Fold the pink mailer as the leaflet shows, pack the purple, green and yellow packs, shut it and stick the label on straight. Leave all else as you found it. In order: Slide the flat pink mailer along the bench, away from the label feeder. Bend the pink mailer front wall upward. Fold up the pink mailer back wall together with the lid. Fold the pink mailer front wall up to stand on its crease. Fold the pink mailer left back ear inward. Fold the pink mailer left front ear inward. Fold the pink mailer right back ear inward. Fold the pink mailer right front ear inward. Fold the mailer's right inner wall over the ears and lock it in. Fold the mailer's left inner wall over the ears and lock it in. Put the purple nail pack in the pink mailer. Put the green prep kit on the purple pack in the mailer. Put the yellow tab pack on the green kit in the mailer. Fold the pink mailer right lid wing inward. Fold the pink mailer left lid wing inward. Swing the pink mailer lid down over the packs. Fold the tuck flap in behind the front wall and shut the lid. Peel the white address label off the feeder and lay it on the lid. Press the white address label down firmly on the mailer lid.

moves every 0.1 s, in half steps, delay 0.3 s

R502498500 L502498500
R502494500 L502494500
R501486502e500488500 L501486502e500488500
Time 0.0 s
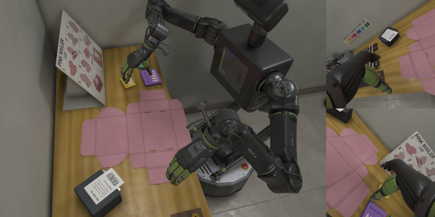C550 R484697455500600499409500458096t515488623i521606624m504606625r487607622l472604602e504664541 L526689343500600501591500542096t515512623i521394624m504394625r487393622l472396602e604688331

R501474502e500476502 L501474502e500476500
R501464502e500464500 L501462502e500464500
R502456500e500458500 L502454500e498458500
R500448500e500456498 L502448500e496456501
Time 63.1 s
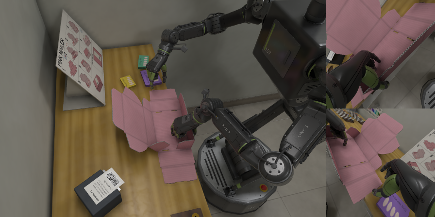C550 R504717464505597475427487433043t515507625i515587626m506543575r490540566l478539560e581680536 L534726400511599499599489488046t515495624i515411625m506456574r490460566l479461560e590670330

R503508441502502499500 Lt500497500i500499500
R530488460 Lt501492500i500507500m500500498r500500498l500500498
R546474486499500506500 Lt501487500i500513500m500500497r500500497
R555470492496500507500 Lt501490500i501510500m500500497r500500497l501500497
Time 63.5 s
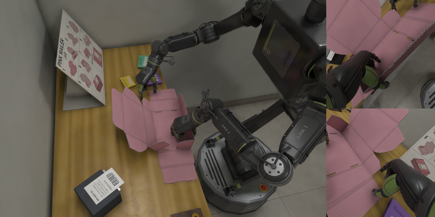C550 R495726454508597479421493438043t515507625i515587626m506543575r490540566l478539560e572685522 L534726400511599499599489488047t515495624i515411625m506456574r490460566l479461560e590670330

R555470484497500505500 Lt500493500i500510500m500500497r500500497
R539478484497500503500 Lt500497500i501508500m500500497r500500497l501500497
R516490491i501499499 Lt500498500i501506500m500500497r500500497
Lt501499500m500500497r500499498l500500498
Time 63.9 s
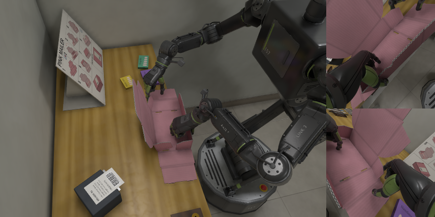C550 R504721450505597477422489439043t515507625i514587626m506543575r490540566l478539560e576686524 L533727400511599499599489488037t515487624i515414625m506456571r490460563l479461557e590670330

Lt501500500i500504501m500500499l499499499
R503498497 Lt500501500i500503501m500500501r499499501l500499501
R513492480 Lm500500503r499500502l500500502
R524484456 Li501502500m500500503r500500503
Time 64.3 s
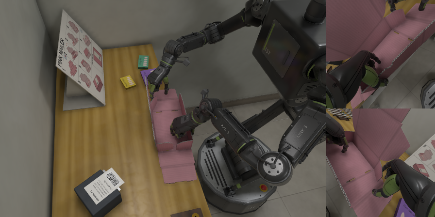C550 R507719448504597476422488439043t515507625i515587625m506543575r490540566l478539560e579687526 L533727400511599499599489488037t515488625i515415625m506456567r491460560l479461555e590670330

R520488439i501500501 Ll500501502
R509498434 Lm500500502r500500502
R494512437
R480522444i501502500
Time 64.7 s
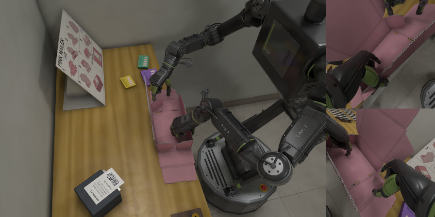C550 R510717442504597476422488439043t515507625i515586625m506543575r490540566l478539560e578688524 L533727400511599499599489488038t515489625i514415625m506456570r490459562l479460556e590670330

R481518465 Lm500500501r500500501
R493504488 Lt500501500l501500501
Ri500502500
hold
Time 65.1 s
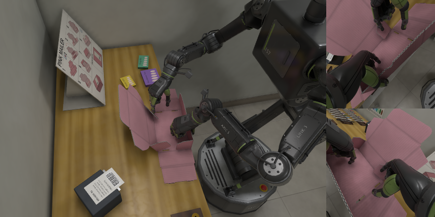C550 R508721429504597476422488439043t515507625i516585626m506543575r490540566l478539560e574692513 L533727400511599499599489488038t515489625i515414625m506456572r490460564l478461558e590670330

hold
hold
Ri499502500
hold
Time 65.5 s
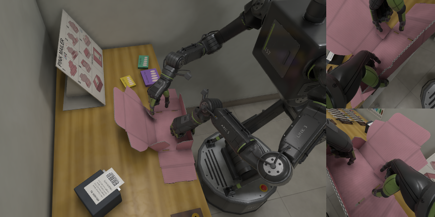C550 R508721429504597476422488439043t515507625i516586626m506543575r490540566l478539560e574692511 L533727400511599499599489488039t515490625i515414625m506456572r490460564l479461558e590670330

hold
hold
hold
hold
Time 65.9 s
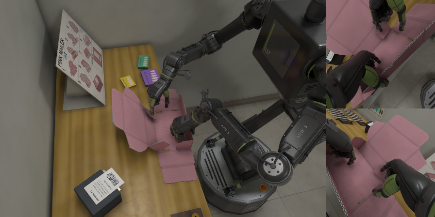C550 R508721429504597476422488439044t515507625i515587626m506543575r490540566l478539560e574692511 L533727400511599499599489488039t515490625i515414625m506456572r490460564l479461558e590670330

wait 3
R502498500i500501499
R506478520
R510454543
R499440559
R481438563t500499500
R498458555503488507500i500500501
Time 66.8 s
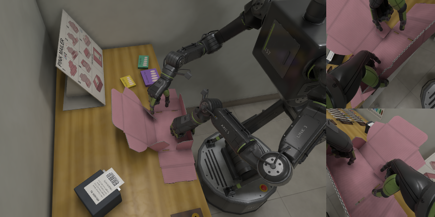C550 R508719431504597476422488439044t515507625i515587625m506543575r490540566l478539560e574691513 L533727400511599499599489488039t515490625i515415625m506456572r490460564l479461558e590670330

R530488540507476514500
R548504532509470516500t500499500
R553504529509468516500
R551504530509466516500
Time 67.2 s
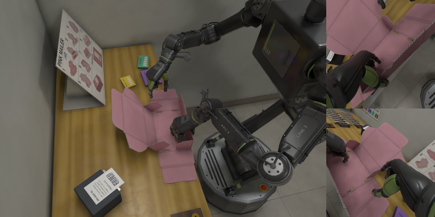C550 R507708443502597477424487436045t515506625i515588625m506543575r490540566l478539560e573685523 L533727400511599499599489488039t515490625i515415625m506456572r490460564l479461558e590670330

R551504530509466516500
R551504528509468514500
R549504526511468515500
R549504526510468517500
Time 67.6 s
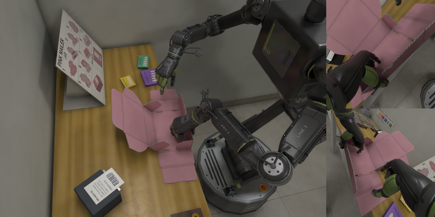C550 R518709451495598483444483419045t515506625i515588626m506543575r490540566l478539560e580681535 L533727400511599499599489488040t515490625i515414625m506456572r490460564l479461558e590670330

R549504526509468516500
R549502526509468516500
R548502525509468516500
R541514518507472514500
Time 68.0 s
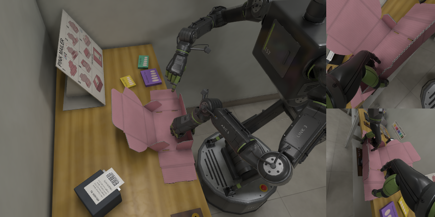C550 R528710457486598488467484407045t515506625i515588626m506543575r490540566l478539560e586674545 L533727400511599499599489488039t515490625i515415625m506456572r490460564l479461558e590670330

R533528510507476512500
R517546498504484507500
R497560487
R479552485
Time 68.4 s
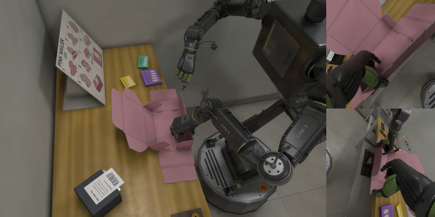C550 R538712463477597490491488401045t515506625i515588626m506543575r490540566l478539560e591665552 L533727400511599499599489488040t515490625i514414625m506456572r490460564l479461558e590670330

R465532490
R459514491500500502500
R456504486499500504500
R458500476502502499500
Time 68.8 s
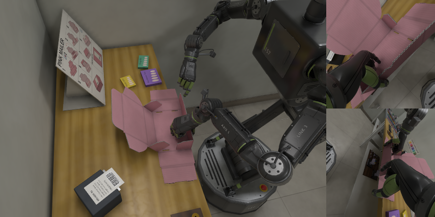C550 R538723461474596490499490401045t515506625i515588626m506543575r490540566l478539560e592670549 L533727400511599499599489488040t515490625i514414625m506456572r490460564l479461558e590670330

R461498466506502491500
R469492458509502486500
R478490452510502482500
R489488448511502480500i500502499
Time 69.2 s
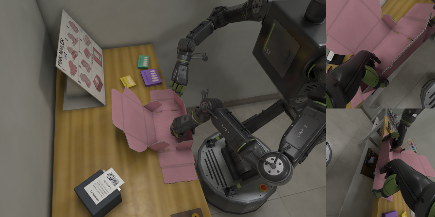C550 R529725459474596491498490401045t515506625i515587626m506543575r490540566l478539560e587676543 L533727400511599499599489488040t515490625i514414625m506456572r490460564l479461558e590670330

R500488449513500480500i499503499
R504490464509500486500
hold
hold
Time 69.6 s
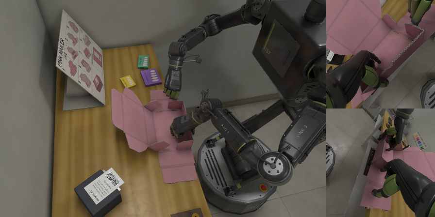C550 R523724449487599498496498400045t515506625i515587626m506543575r490540566l478539560e575680531 L533727400511599499599489488039t515490625i514415625m506456572r490460564l479461558e590670330

hold
hold
hold
R511496480506500491500i501501500
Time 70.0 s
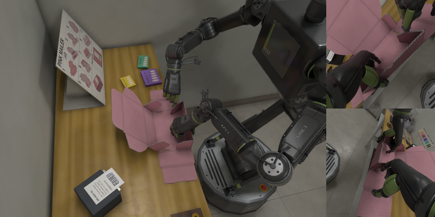C550 R524723445493600502496502400046t515505625i514589625m506543575r490540566l478539560e571681526 L533727400511599499599489488039t515490625i515415625m506456572r490460564l479461558e590670330

R523494462510500482500
R530494458511500480500i501500501
R534496469512498482500
R522496483509498488500
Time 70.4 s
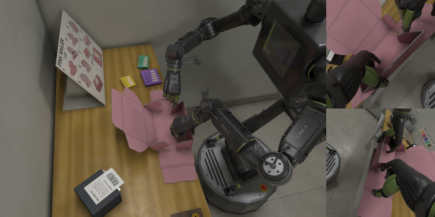C550 R525723444496600504496504400046t515505625i514589625m506543575r490540566l478539560e570681524 L533727400511599499599489488040t515490625i514414625m506456572r490460564l479461558e590670330

hold
R502498499
hold
Ri500500499
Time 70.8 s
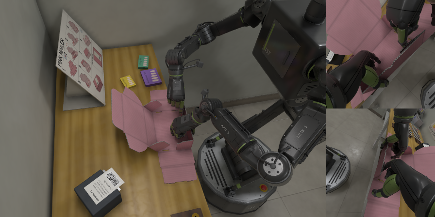C550 R531722437509599511498512401046t515505625i515589626m506543575r490540566l478539560e565682517 L533727400511599499599489488040t515490625i515415625m506456572r490460564l479461558e590670330

hold
hold
hold
hold
hold
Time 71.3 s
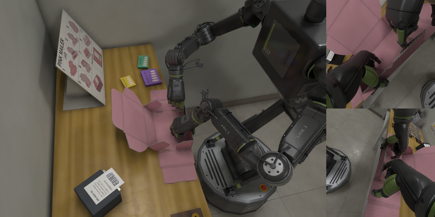C550 R531722437509599512498512401045t515505625i515588625m506543575r490540566l478539560e565682517 L533727400511599499599489488040t515490625i515415625m506456572r490460564l479461558e590670330

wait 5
R500496502i501500501
R483482510
R466464523497500503500
R466442533496500509500i500499500
R475430537494502517500t500503500i500497500
R492454535494516515500i499497500
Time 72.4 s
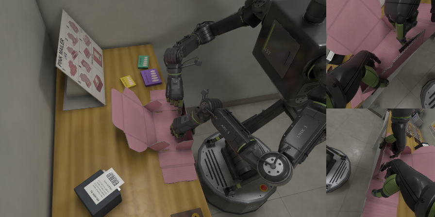C550 R528720439509599511498511401046t515505625i516589626m506543575r490540566l478539560e564681517 L533727400511599499599489488040t515490625i515414625m506456572r490460564l479461558e590670330

R503488530494530509500t500510500i500492500m500500499r500500499l500500499
R508504527495534505500t500501500i500499500m500500499r500500499l501500500
R509504525495536505500t500511499i500489499m500500498l501500499
R507504524495536505500t500496500i500503500m500500501r500500501l500500501
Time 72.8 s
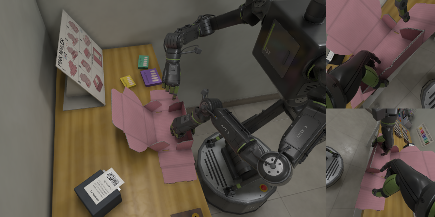C550 R524709446499600507489507401042t515508625i515586626m506543575r490540566l478539560e565676525 L533727400511599499599489488040t515490625i515415625m506456572r490460564l479461558e590670330

R507504524493536504500m500500501
R507504522492536506500i500507500
R508504520494536507500
R508506520494536507500e542512516
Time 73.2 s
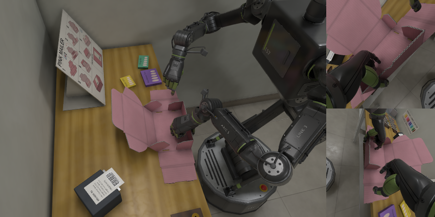C550 R525710452497600502462501407034t515513624i515581626m506543574r490540566l479539559e573677533 L533727400511599499599489488040t515490625i515415625m506456572r490460564l479461558e590670330

R510506521494534507500e544516512
R510506519494534507500e545516510
R510508517494536509500
R515512516493536511500
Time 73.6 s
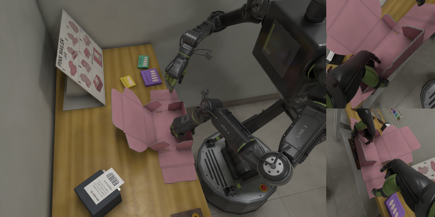C550 R527712456492600498439494421041t515508625i515585626m506543574r490540566l478539560e583679539 L533727400511599499599489488040t515490625i515415625m506456572r490460564l479461558e590671330

R517512514493534513500
R520514511493532513500
R522516509494532515500
R522518509494532517500
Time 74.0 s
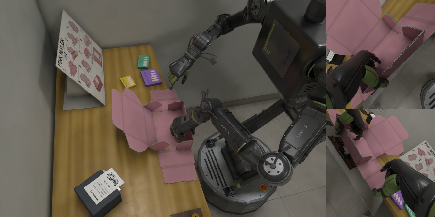C550 R529714460484599496422485440042t515508625i515585626m506544574r490540566l478539560e594683540 L533727400511599499599489488040t515490625i515415625m506456572r490460564l479461558e590671330

R524520510494532519500
R527520508493530521500
R529522507495530521500
R527522506495530521500
